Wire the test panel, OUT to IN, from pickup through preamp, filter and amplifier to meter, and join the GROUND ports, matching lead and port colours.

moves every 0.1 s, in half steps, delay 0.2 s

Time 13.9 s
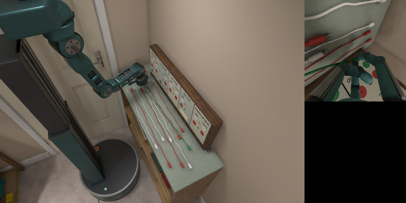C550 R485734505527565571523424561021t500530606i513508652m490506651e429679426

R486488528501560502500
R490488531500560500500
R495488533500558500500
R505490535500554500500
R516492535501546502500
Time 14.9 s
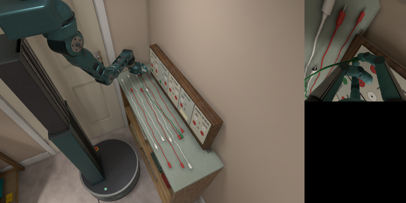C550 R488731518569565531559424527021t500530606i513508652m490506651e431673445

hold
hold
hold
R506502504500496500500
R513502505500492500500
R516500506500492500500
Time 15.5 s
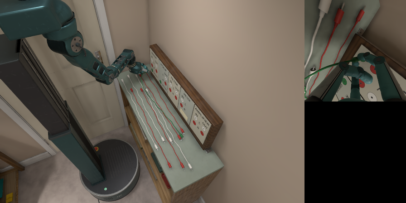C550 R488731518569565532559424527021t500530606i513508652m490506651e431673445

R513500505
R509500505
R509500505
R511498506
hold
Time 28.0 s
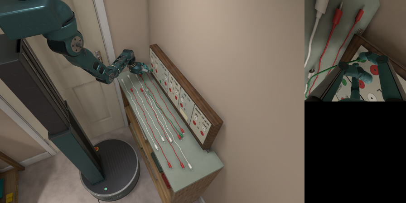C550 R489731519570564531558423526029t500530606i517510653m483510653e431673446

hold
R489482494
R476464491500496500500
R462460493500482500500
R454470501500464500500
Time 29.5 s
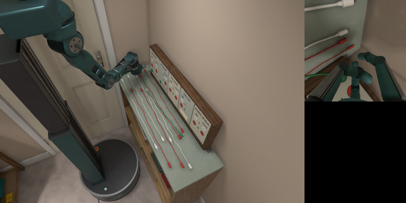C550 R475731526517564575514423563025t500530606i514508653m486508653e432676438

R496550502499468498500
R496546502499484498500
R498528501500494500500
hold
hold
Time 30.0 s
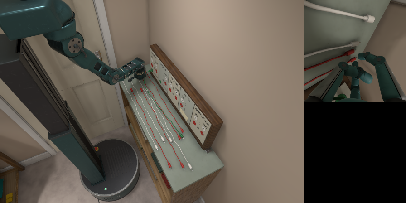C550 R473743527494564576495423564025t500530606i514508653m486508653e439672443

hold
hold
R499514498497506499500
R499528498497512499500
R499534498498512501500
R499532498500508500500
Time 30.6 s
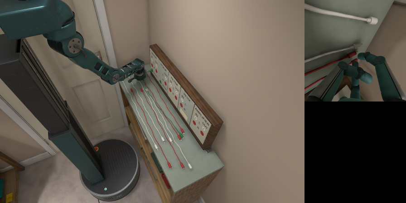C550 R474745527496565576496424565025t500530606i514508653m486508653e439671444

R499526498500504500500
R499520498
R499518498i498499500m501500500
Ri497498500
Rm501499500
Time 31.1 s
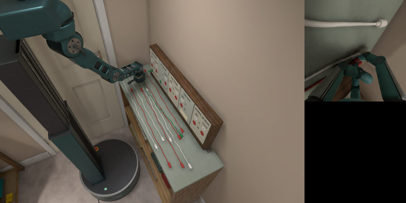C550 R474749527500563577499423563026t500530606i515509653m486508652e440670446

Ri495497499m502499500
Ri488493497m509495498
Ri481489488m520489487
Ri481489488m519489487
hold
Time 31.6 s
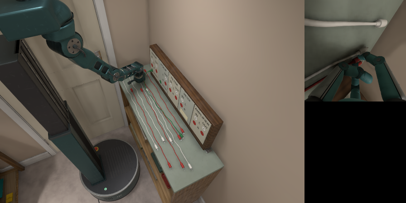C550 R474749527500563578499422563023t500530606i514508653m488507653e440670446

hold
hold
hold
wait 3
R495514494
R495508494
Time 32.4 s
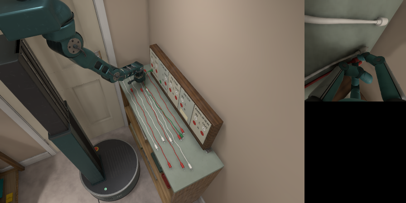C550 R474749528500563578499422563021t500530606i513507652m489506650e440670446

R495504494
R496498495
R496488495
R498480496
R500484500
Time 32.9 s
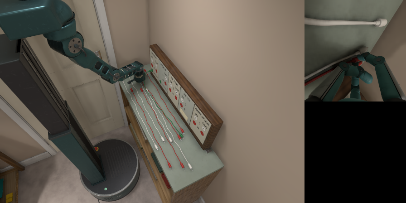C550 R474749527500565576500424565021t500530606i513508652m490506650e439671445

hold
R501498502
hold
hold
hold
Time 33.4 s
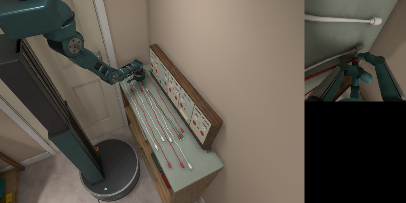C550 R474746527500565576500424565021t500530606i513508652m490506649e438671444

R495482494500502500500
R488464488500506500500
R484446485500520500500
R484440485500534500500
R487440491500548500500
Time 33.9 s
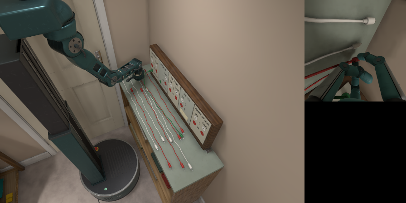C550 R472742525502565576502424565021t500530606i513508652m490506649e436673441

R491446495500554500500
R497452497500556500500
R499456494500558500500
R504462485500558500500
R509466476502558499500
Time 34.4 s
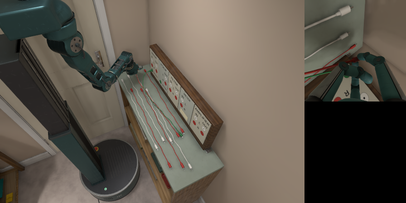C550 R471726523538565565532424557021t500530606i513508652m490506649e427677435

R523472474502558499500
R537474479501556502500
R554480489501550502500
R563486498500542500500
R558496507500528500500
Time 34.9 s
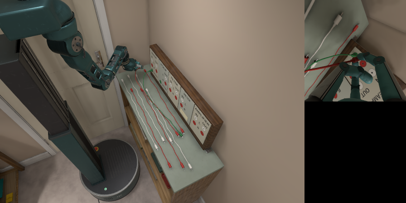C550 R479719517564565540555424534021t500530606i513508652m490506649e427676439

R544502511500514500500
R523504507
R508500503
hold
hold
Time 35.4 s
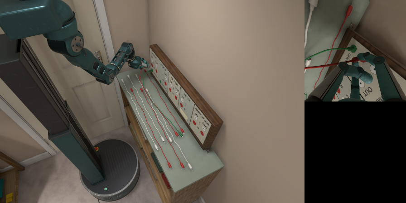C550 R489719518569565531559424527021t500530606i513508652m490506649e431673445

hold
hold
R504498500
R509496500501502497500
R512498501
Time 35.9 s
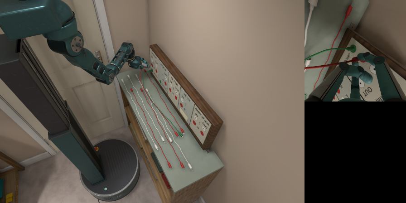C550 R489719518569565531559424527021t500530606i513508652m490506649e431673445

R511500504
R511500504
R509500505
R506500504
R505498502
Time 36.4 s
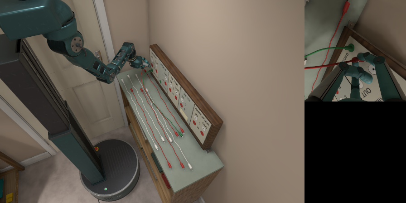C550 R491718519570564531559423526021t500530606i513508652m490506649e432672446

hold
R504500500
hold
hold
R509500505
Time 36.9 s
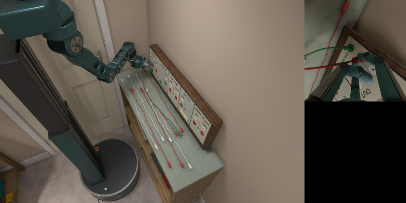C550 R492718519570564531559423526021t500530606i513508652m490505649e433672447

R514500507
R516500506
R519500507
hold
R511500504
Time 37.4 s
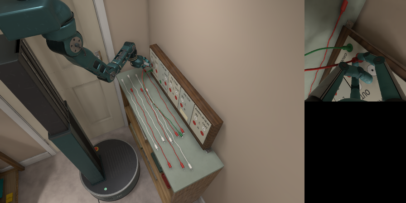C550 R493718520570564531559423526020t500530606i513508652m491505649e434671448

R508500503
R504500500
hold
hold
Ri501501499m499501498
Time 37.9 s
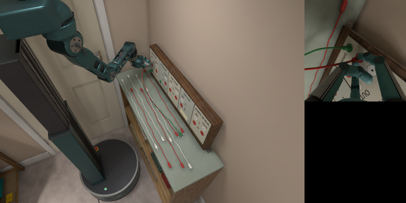C550 R493718520570564531559423526021t500530606i513508652m491505649e434671448

Ri507504500m491505499
Ri509505499m491505498
R503502501i508504500m491505498
Ri501500501m495503503
Ri496498501m499501504
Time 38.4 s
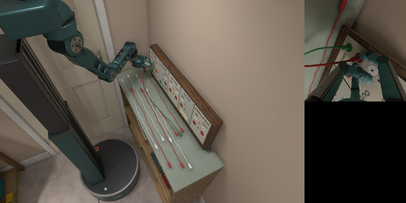C550 R494718520570564531559423526031t500530606i520511651m484509647e434671448

Ri492496502m501499504
Ri494497501
Ri498499500m502499501
Ri501501499
Ri503502499m501499501
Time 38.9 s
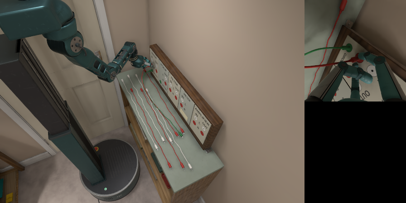C550 R494718520570564531559423526029t500530606i515509653m482511651e434671448

hold
R497500499i501501500
R487502495
R474504490500498500500
R468506488
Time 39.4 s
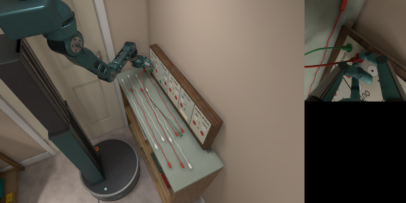C550 R493718520570564531559423526030t500530606i518510652m483510652e434671448

R471506489
R484504494
hold
R500500500
hold
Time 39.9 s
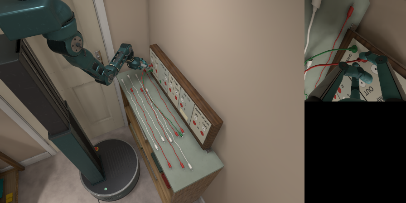C550 R487719518570564532558423526030t500530606i517510652m483510652e430674444

Ri491495500m509495500
Ri488493498m512493498
Ri488493497m512493497
hold
Ri490494496m512493495
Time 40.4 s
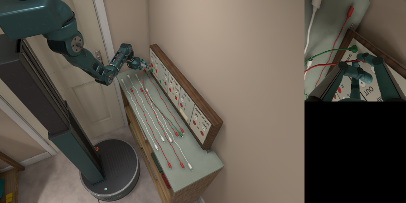C550 R487719518570564532558423526018t500530606i510506652m490506652e430674444

Ri485492492m516491492
Ri483490490m517490490
Ri481489487m519489487
Rt500499499i480489486m520489486
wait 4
R505498502
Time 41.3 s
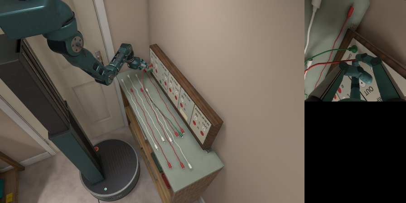C550 R487719518570564532558423526015t500529605i508505653m492505653e430674444

R511496506
R517496508
R522494510500500500500t500501501i494497496m505497496
R528494514t500501500i491495494m509495494
R533494514t500500499i487493492m512493492
R531494515i483490490m516491490
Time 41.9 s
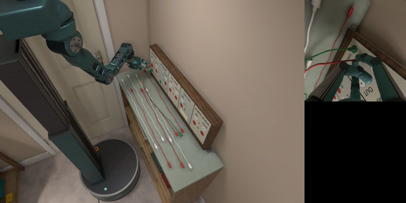C550 R488719518569565531559424527015t500529606i508505652m492505652e431673445

R525498511m517490490
R515498509t500500501i484491491m516491491
R509500505
R503500503
R500500500
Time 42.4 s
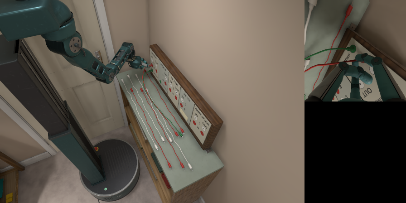C550 R489719519569565531559424527015t500529605i508505651m492505651e432672446

hold
Rt500500501i492495497m508496497
Rt500500499i488493494m511493494
Ri484491491m515491491
Ri495497495m504497495
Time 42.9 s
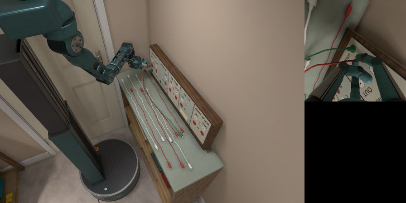C550 R489719518570565531559424527016t500529606i509505653m491505652e431673445

Ri502501497m498501497
Rt500500501i508505499m492504499
Ri510506499m490506499
Rt500500502i510506502m491505502
Rt500500501i502501502m499501502
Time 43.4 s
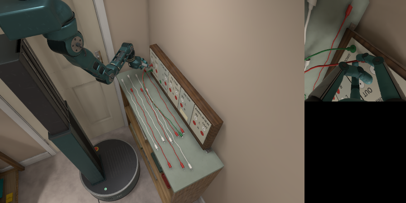C550 R489719518570565531559424527020t500529605i511506650m489506650e431673445

Ri497498502m503498502
Ri495497501m505497501
Ri496498500
hold
hold
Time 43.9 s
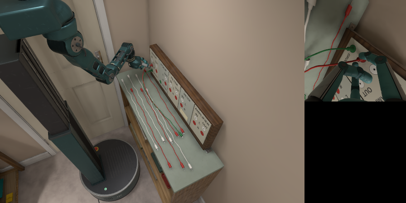C550 R489719519570564531559424527027t500529606i516509653m484509653e431673445

R489482494
R476466491500496500500
R464462499500482500500
R457470511500466500500
R459486521500452500500
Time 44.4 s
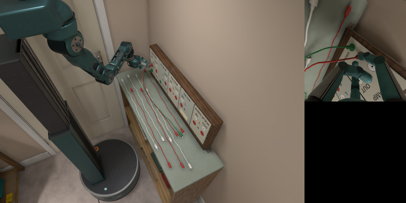C550 R486714518569564533558424528024t500529606i514508653m486508653e429674443

R463506525500444500500
R471520524500440500500
R476528520500440500500
R480538514500440500500
R482544508500440500500
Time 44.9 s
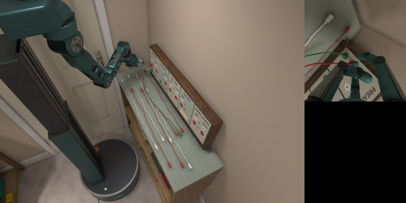C550 R476714524547565560540424551024t500529607i514508653m486508653e428676439

R484548503500440500500
R486552502500440500500
R486554504500440500500
R486554504500440500500
R486556504500444500500
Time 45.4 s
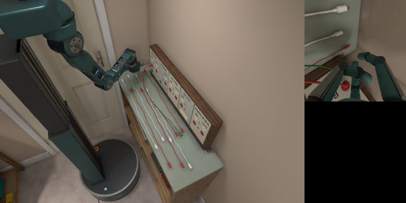C550 R470726526510564576509424564024t500529606i514508653m486508653e432676438

R488558503500452500500
R492556501500468500500
R496546500500484500500
R497528499
hold
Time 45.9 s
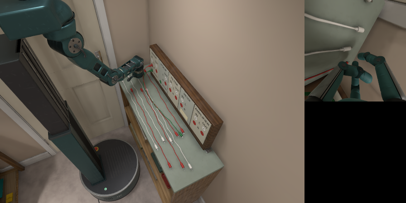C550 R467739527480564574484423562024t500529606i514508653m486508653e438672443

hold
hold
hold
hold
R501516497497502499500
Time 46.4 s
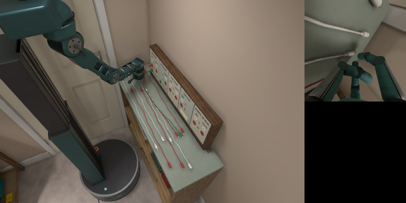C550 R466743527479564574483423562024t500529607i514508653m486508653e439671444

R502530495497504499500
R501536497
R501532497500502500500
R502524499500502500500
R502518499
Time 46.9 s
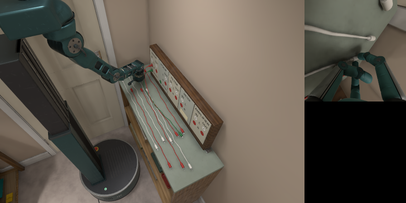C550 R467749526480565573484424563024t500529606i514508653m486508653e440670446

R498518496m499501501
Ri498499499m498501501
Rm497502501
R498518496i497498499m496502502
Ri490494498m507496499
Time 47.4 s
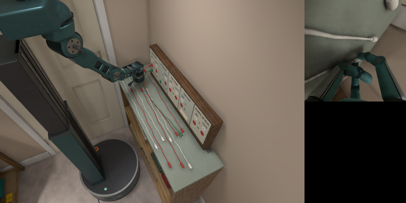C550 R467749526481564575484423562024t500529606i515508652m487508652e441669447

Ri481489489m519489488
hold
Rm517490488
hold
hold
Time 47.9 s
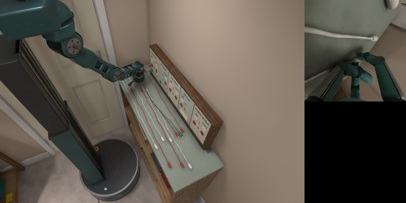C550 R467749527481563575484423561021t500529606i513507652m489506651e441669447

hold
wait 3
R497514493
R497510493
R497504493
R497496493
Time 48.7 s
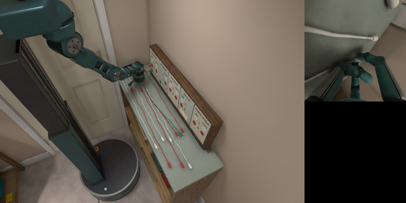C550 R467749527481564575484423562021t500529606i513507652m489506650e441669447

R499478492
R500456496500502500500
R504434494500516500500
R507424490500530500500t500500499
R509426491500544500500t500500498
